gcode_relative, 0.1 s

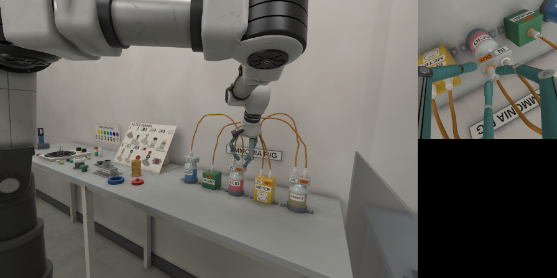R 673 -261 159, 36 32 -88, 56 68 48, 31, tips 0 -26 199, 15 14 196, -15 12 196. Base. Camera -36 -650 358, 77 62 -14, 63 -77 3

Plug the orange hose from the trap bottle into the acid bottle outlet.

G91 G1 X-14.8 Y-7.7 Z7.0 A0.0 B0.0 C0.0 S51.8
M100 (middle) -0.9 0.1 0.1
